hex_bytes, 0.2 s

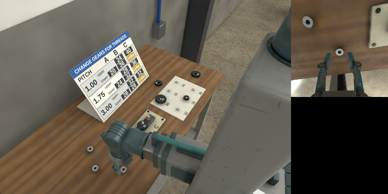R -86 782 351, 0 100 0, 68 0 73, 43. Camera 833, 0 73 68, 100 -1 0

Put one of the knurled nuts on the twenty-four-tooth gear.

8077FD8BB8008008008DB
